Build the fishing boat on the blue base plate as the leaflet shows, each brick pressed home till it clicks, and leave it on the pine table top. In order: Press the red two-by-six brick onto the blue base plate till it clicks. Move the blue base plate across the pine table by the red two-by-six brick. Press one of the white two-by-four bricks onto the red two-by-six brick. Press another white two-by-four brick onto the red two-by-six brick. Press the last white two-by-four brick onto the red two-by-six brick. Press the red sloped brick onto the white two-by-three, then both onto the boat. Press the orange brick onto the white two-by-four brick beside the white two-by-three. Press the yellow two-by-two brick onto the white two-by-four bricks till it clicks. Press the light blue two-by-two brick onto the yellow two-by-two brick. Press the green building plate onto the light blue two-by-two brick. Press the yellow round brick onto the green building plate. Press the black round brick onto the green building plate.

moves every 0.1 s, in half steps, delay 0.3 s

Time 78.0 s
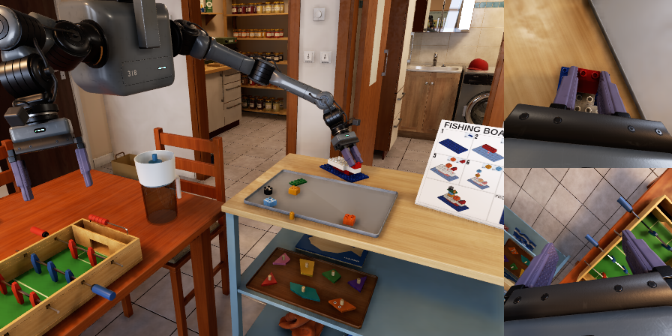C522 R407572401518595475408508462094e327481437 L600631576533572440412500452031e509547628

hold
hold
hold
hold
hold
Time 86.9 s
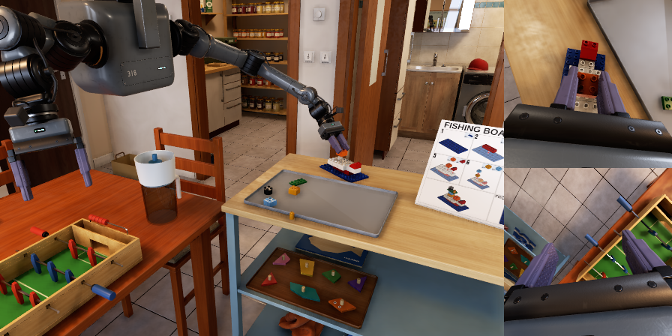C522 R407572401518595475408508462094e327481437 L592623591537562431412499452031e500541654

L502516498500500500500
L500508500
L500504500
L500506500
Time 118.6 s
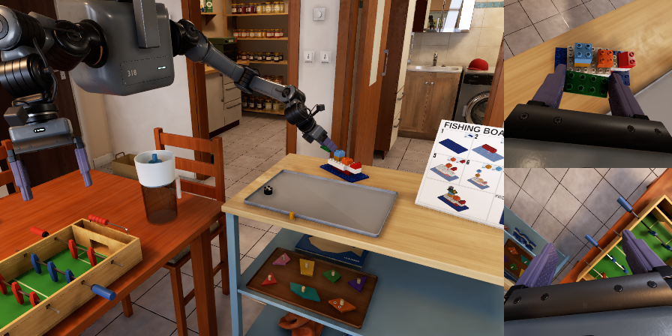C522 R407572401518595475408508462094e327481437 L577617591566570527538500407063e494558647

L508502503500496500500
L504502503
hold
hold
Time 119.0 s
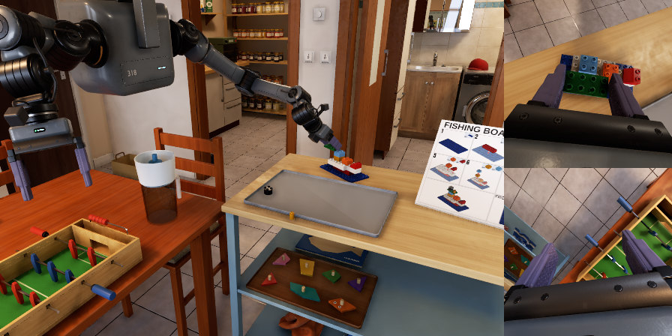C522 R407571401518595475408508462094e327481437 L581617594564569534547500412063e495560642

hold
L515500506
L530500515
L538502520
L536506517
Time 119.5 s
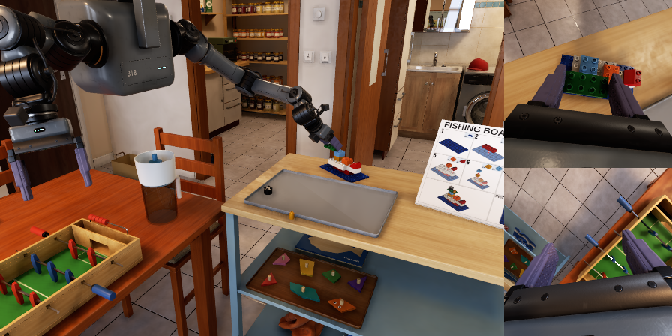C522 R407572401518595475408508462094e327481437 L581617595563570534548500412063e495560642

L525510512498500500500
L513512506
L504510503
L500508500
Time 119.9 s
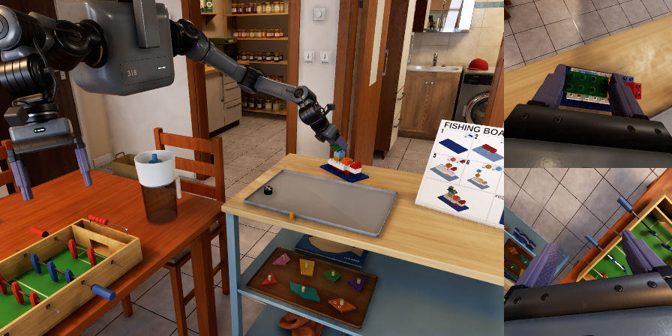C522 R407572401518595475408508462094e327481437 L589618598563570534548500412063e498557641

L500506500
L500504500
L500504500
L500506500
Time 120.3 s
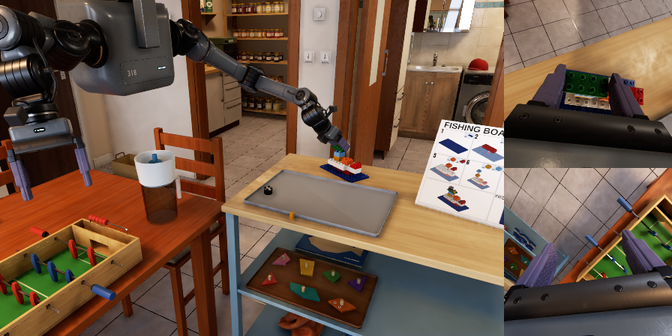C522 R407571401518595475408508462094e327481437 L590620599563570534548500412063e498556641

hold
hold
L498500498
hold
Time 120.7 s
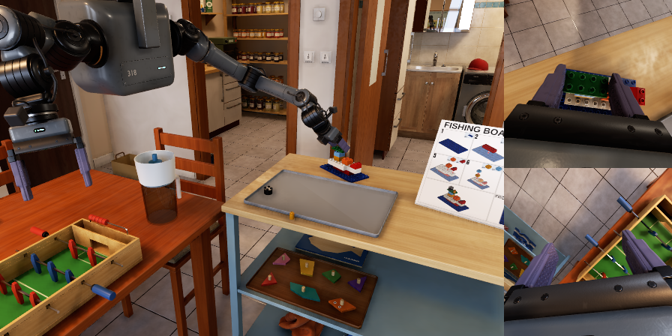C522 R407572401518595475408508462094e327481437 L591621599563570534548500412063e499556641

L498500498
L498500498
hold
L500500500
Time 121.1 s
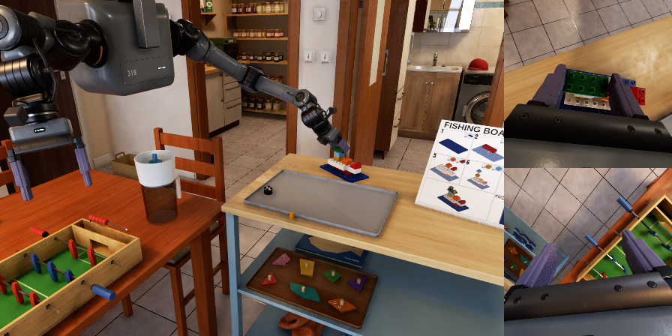C522 R407572401518595475408508462094e327481437 L590621599563570534548500412063e499556641

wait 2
L498508502
L496516501500500502500
L494520501
L492520501
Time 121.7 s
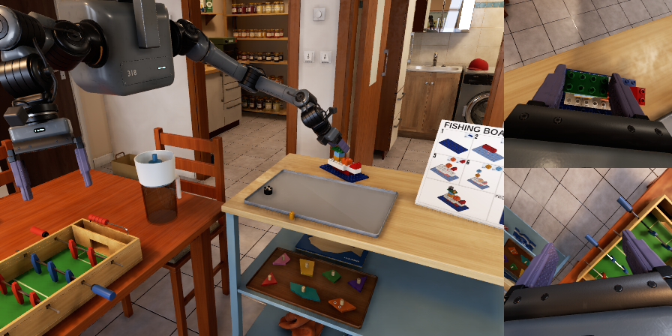C522 R407571401518595475408508462094e327481437 L590621599563570534548499412063e498556641

L492518501
hold
hold
L496508501500500502500
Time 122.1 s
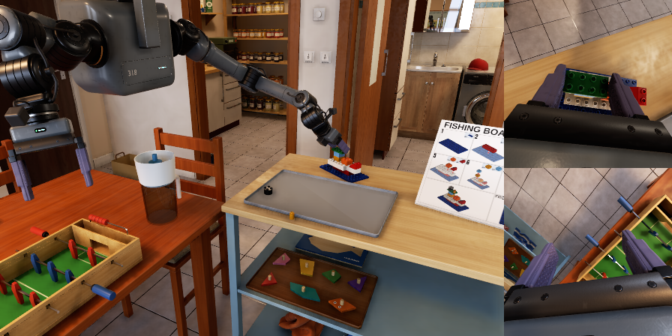C522 R407572401518595475408508462094e327481437 L590622599563570534548499412063e498557641

L498500500500500500500
L500498500
L502498500500500500519
L502498500
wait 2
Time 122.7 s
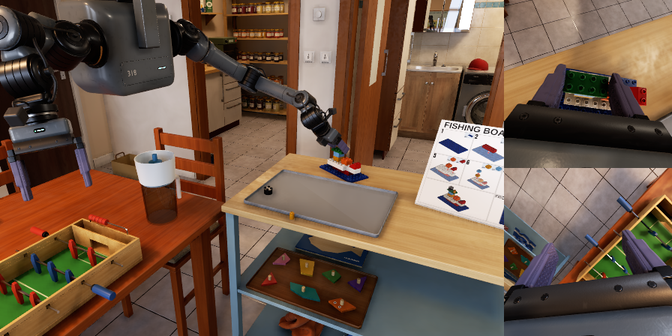C522 R407572401518595475408508462094e327481437 L590622599563569534548499412063e498557641

hold
hold
L498498500
L497484495
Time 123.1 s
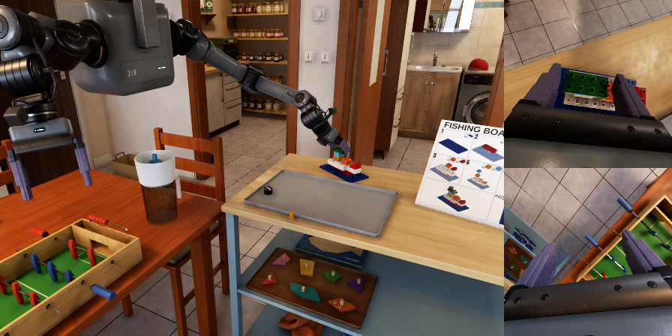C522 R407571401518595475408508462094e327481437 L590622599563569534548499412082e499556641

L494468487500502500500
L483466467500510500500
L473470448500520500460
L467482438500528500460
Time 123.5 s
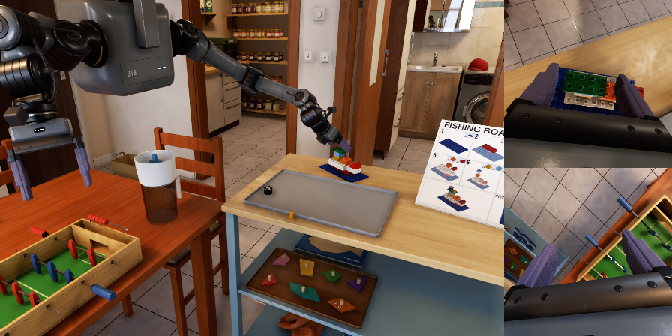C522 R407571401518595475408508462094e327481437 L590619598563569534548499412082e498557641

L467490437500534500460
L470496441500538500500
L472500443500538500460
L473502448500538498463
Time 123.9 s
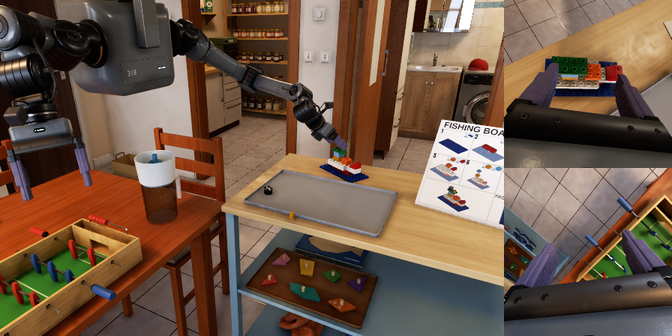C522 R407571401518595475408508462094e327481437 L584614586568569523532499405082e498556643

L473504448500538498500
L475504452500538500500
L476504454500538500500
L476504454498538500500
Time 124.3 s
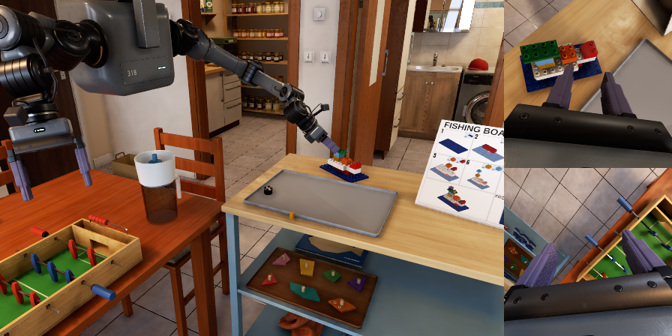C522 R407571401518595475408508462094e327481437 L578614574573569502503500400042e499551647

L476506456498538500500
L476506456500538500500
L476504458500536498500
L476504458498538498500
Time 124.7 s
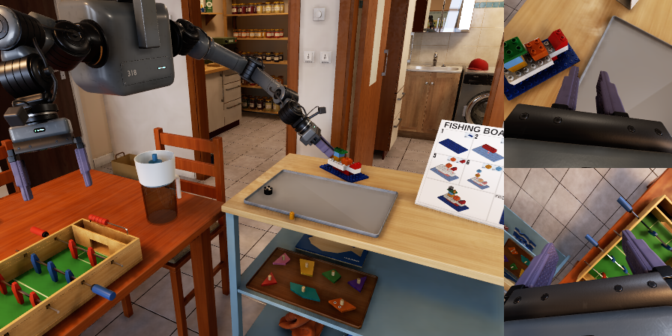C522 R407571401518595475408508462094e327481437 L572615563570568481474500403029e499547650

L476506460498538500500
L476506460500538500500
L476508460500538500500
L474508460498538500500
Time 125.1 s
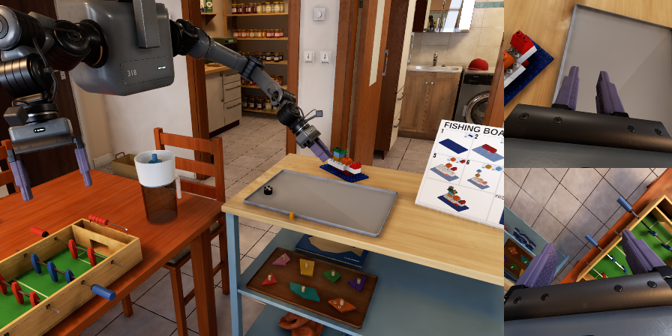C522 R407571401518595475408508462094e327481437 L567616554563568462448500415029e499546651

L474506460498536500500
L474508460500536500500
L473508462500538500500
L473508462500538500500
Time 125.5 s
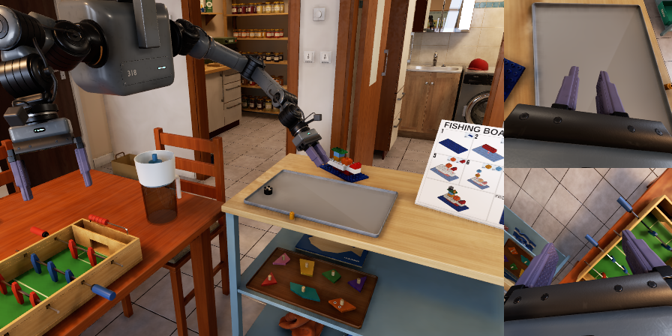C522 R407571401518595475408508462094e327481437 L561618545549567445426500433029e499546651

L473508462498538500500
L473510462498538500500
L471510463500538500500
L471508463500536500500
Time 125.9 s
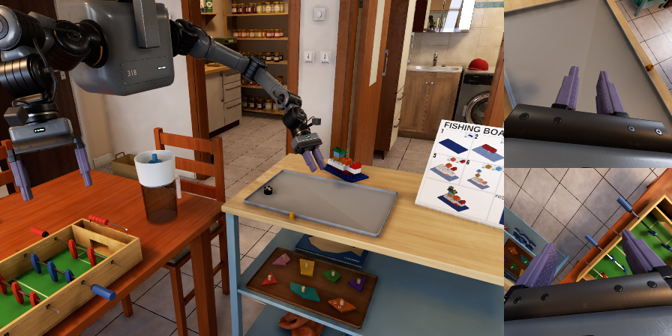C522 R407572401518595475408508462094e327481437 L556619536532567433410500457029e502546647

L471510461500536500500
L469512461500538500500
L470512459498538500500
L468514459498536500500
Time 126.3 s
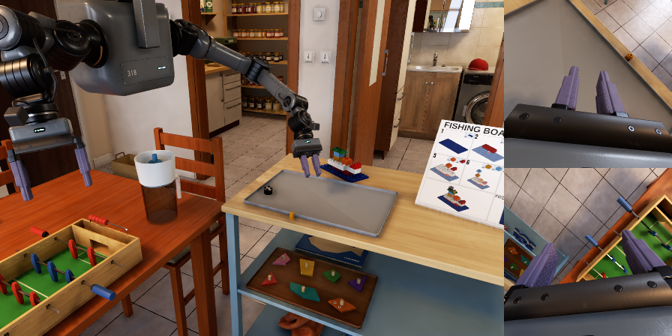C522 R407572401518595475408508462094e327481437 L549622528512567426401500484029e505547640

L468514457500536500500
L466516455500538500500
L465518452500538500500
L464522454500534500500
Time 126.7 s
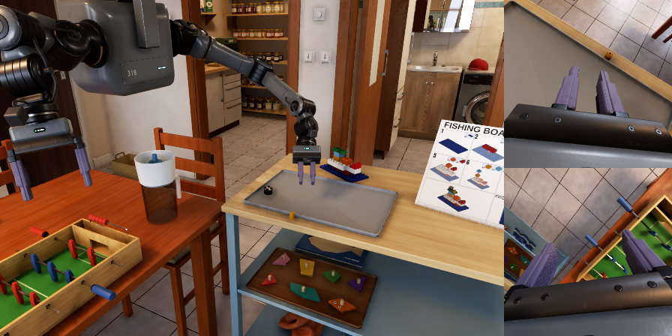C522 R407572401518595475408507462094e327481437 L542625518490566425401500513029e508548629

L468522459500528500500
L475520466500520500500
L481518475500514500500
L490514486500508500500
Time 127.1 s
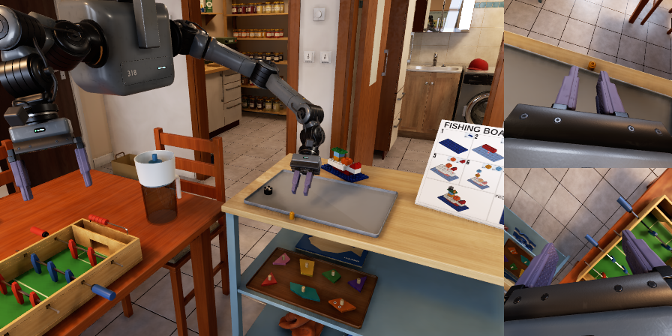C522 R407571401518595475408507462094e327481437 L535629508470565430408500539029e512547611

L495506493500504500500
L498502498
hold
L500502500
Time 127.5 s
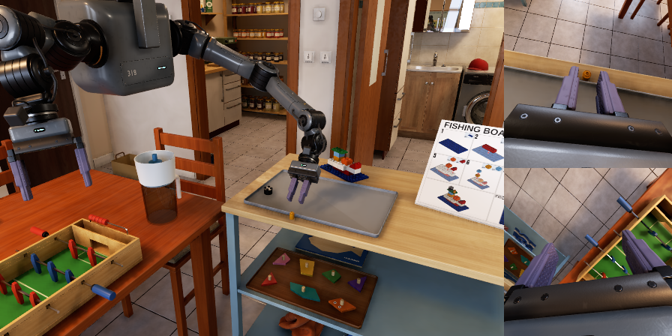C522 R407571401518595475408507462094e327481437 L531632503464565433412500548029e511548599

hold
hold
hold
L495508493
L492516489
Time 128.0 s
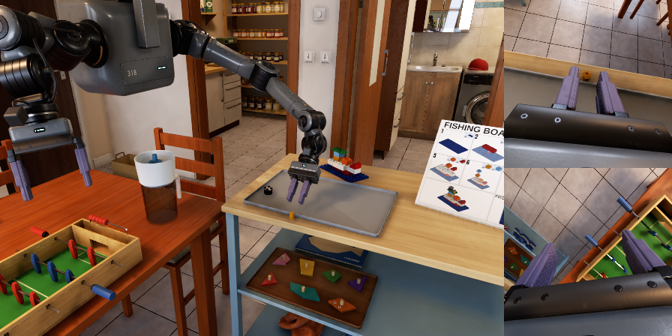C522 R407572401518595475408508462094e327481437 L531633503463565434413500548029e511548598

L488524484502502500500
L490526482
L492526483
L492524489
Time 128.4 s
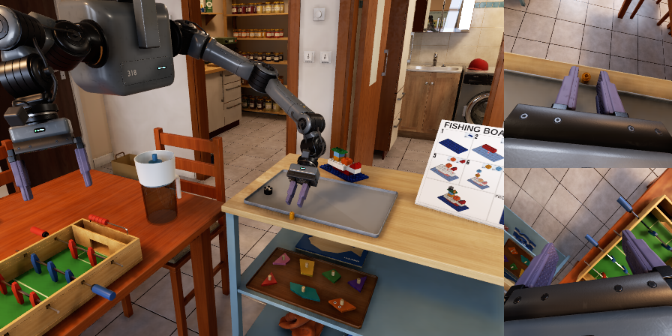C522 R407571401518595475408508462094e327481437 L530635501463565434413500549029e510549597

L495520493
L499512496
L498504498
L500502500
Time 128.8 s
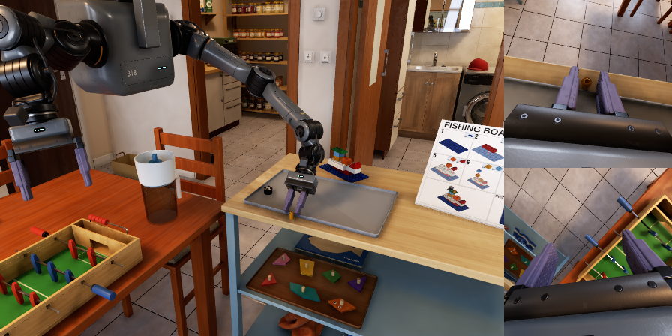C522 R407571401518595475408508462094e327481437 L528641498463566434413500549029e508551590

hold
L500500500500500500472
hold
hold
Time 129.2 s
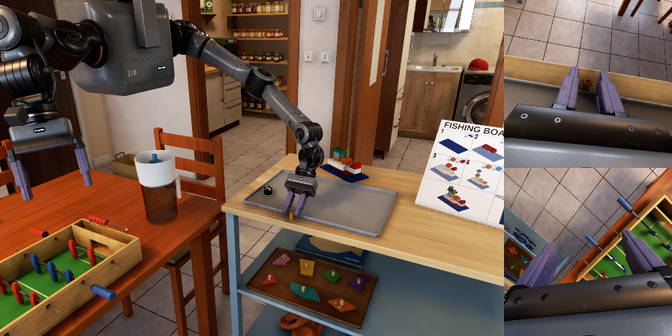C522 R407572401518595475408508462094e327481437 L528642498463566434413500549028e507552588

hold
hold
hold
hold
hold
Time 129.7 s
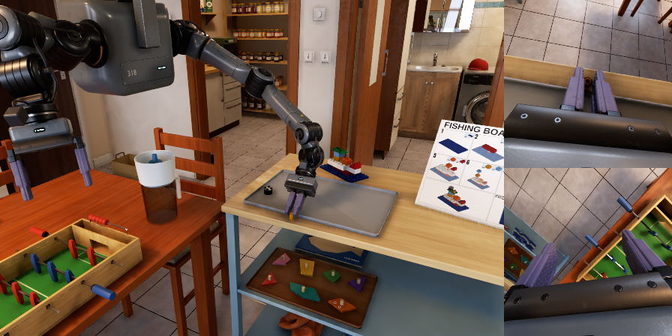C522 R407572401518595475408508462094e327481437 L528642498463566434413500549015e507552588

L498482500
L496462501
L502446514500496500500
L510438530500494500500
L523434550500490500500
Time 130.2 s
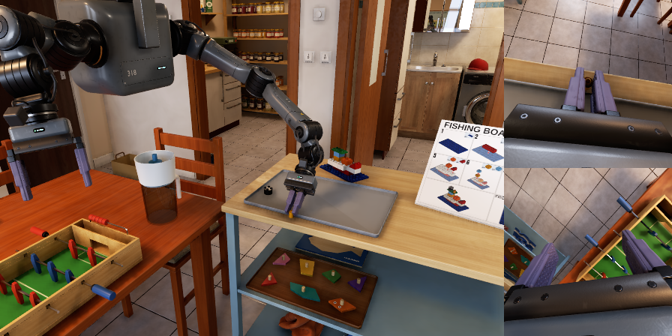C522 R407571401518595475408508462094e327481437 L527639498463566434413500549015e507551590

L533438565500484500500
L539448577500480502500
L543458581500478502500
L546464584498476500500
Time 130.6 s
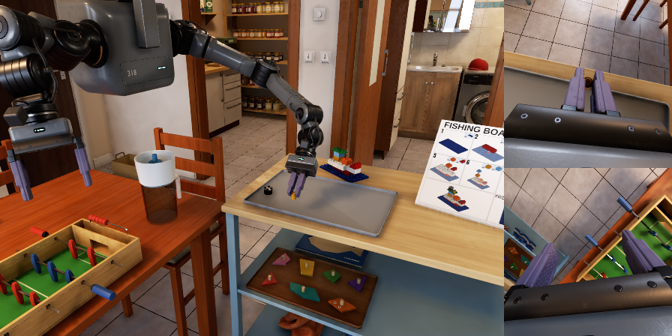C522 R407571401518595475408508462094e327481437 L531625506468566432410500543015e512546606

L550470586498474500500
L550476586500472502500
L552478586500470500500
L552482588500470500500
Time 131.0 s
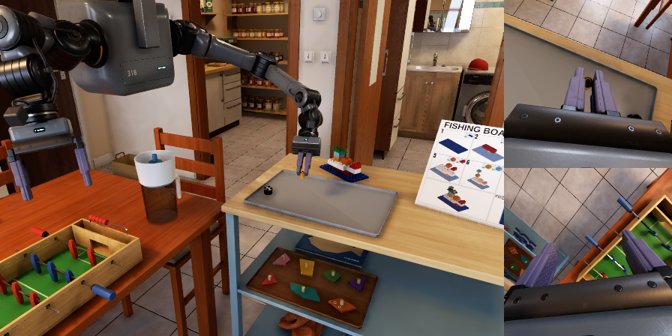C522 R407571401518595475408508462094e327481437 L541616524481566427403500526015e511542628

L553486591500470500500
L554488589500470500500
L554490589500470500500
L553492591500470500500
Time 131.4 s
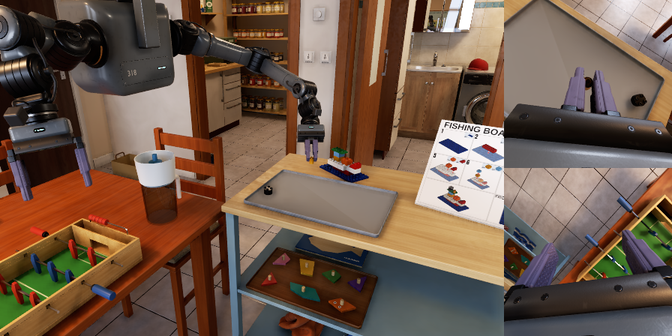C522 R407572401518595476408508462094e327481437 L552612544497566425400500504015e506538646

L553494591498470500500
L553498593500472500500
L553498591500474500500
L556500589500476500500
